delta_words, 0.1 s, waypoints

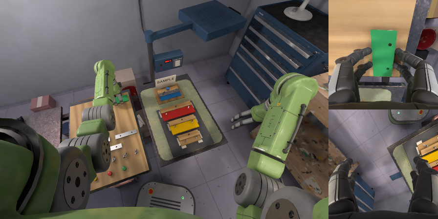R 374 577 273, 0 100 0, -99 0 17, 126, tips 18 -74 147, 18 74 147, -18 74 147, -18 -74 147. L -292 756 550, 0 100 0, -33 0 94, 49, tips 18 32 146, 18 -33 147, -18 -33 147, -18 31 147. Base. Camera 781, 0 85 53, 100 0 0

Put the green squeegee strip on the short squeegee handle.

R right 1 L right 0 tipaway 0 close 49t500475492i500536487m500536487r500465487 B500500500
